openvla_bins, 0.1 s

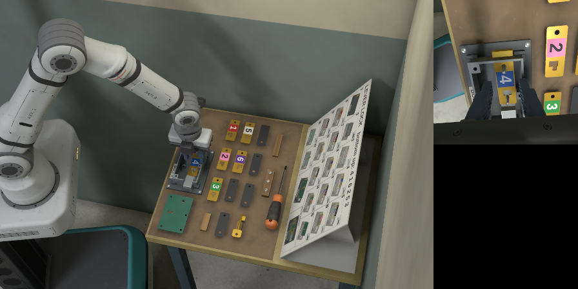R -62 34 1788, 8 56 83, 96 17 -20, 35. Base. Camera 1544, -8 -55 -83

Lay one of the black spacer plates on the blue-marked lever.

132 129 124 128 128 128 82 128 128 128
